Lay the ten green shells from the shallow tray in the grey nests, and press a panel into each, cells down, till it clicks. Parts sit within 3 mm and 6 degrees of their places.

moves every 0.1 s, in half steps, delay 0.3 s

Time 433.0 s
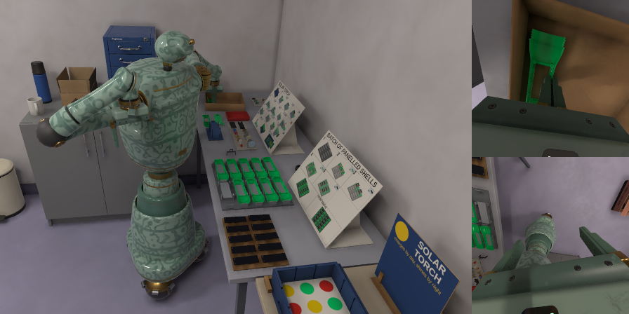C531 R422649516501600500417501445110e363632495 L478721799500600508600499510002e445629741

L499470498
L500454496
L501430493
L506414484500504500500
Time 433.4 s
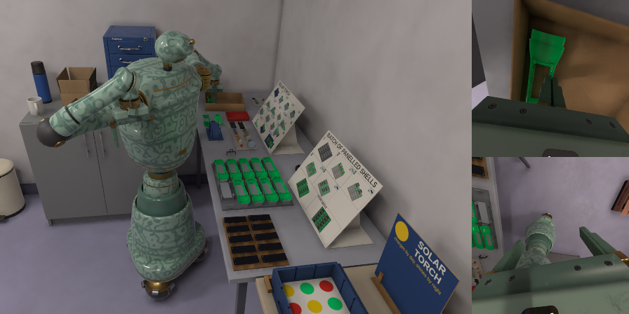C531 R422649516501600500417501445110e363632495 L478719799500600508600499510001e445628741

L532422452500518500500
L561444418499532503500e512416477
L581472394497542503500e529424481
L586492385497544503500e533444486
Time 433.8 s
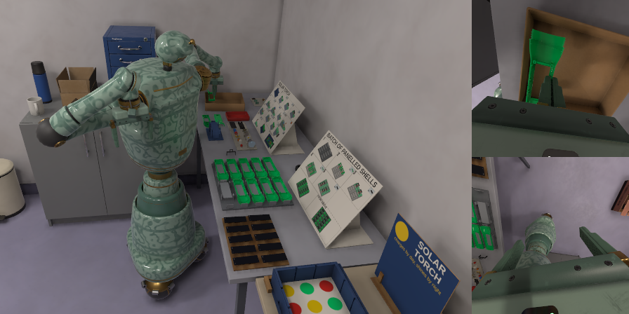C531 R422648516501600500417501445110e363632495 L479704796500600509600499508001e443618739

L585500382497546503500e531464491
L581502379497546503500
L578502376497546503500
L575502373497546503500e545482498
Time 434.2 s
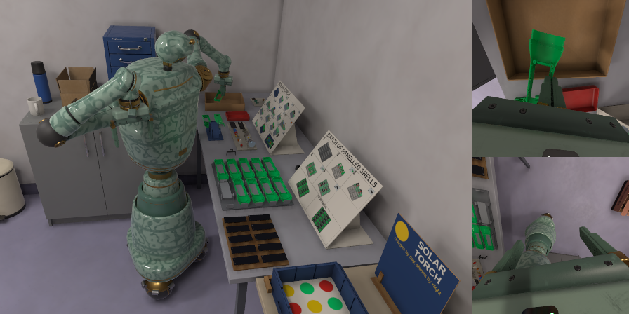C531 R422649516501600500417501445110e363632495 L495699774500600508598502479001e447603734

L569500371496546502500
L564500369496548502500
L558502365496548502500e560498503
L555502362497546503500e565506505
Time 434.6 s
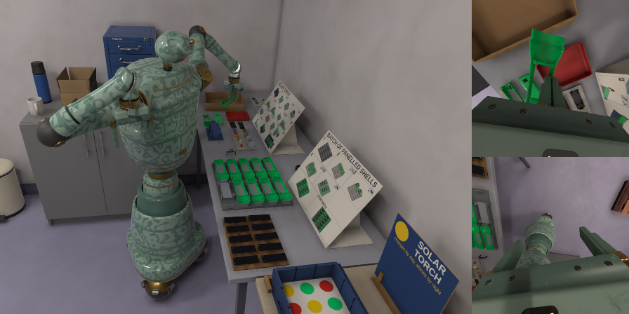C531 R422649516501600500417501445110e363632495 L510699749499600507585504448001e456597733

L550500362498546501500e571514505
L544500362498546501500e578520504
L536500359496546502500e586530503
L532502359497546503500e595546503
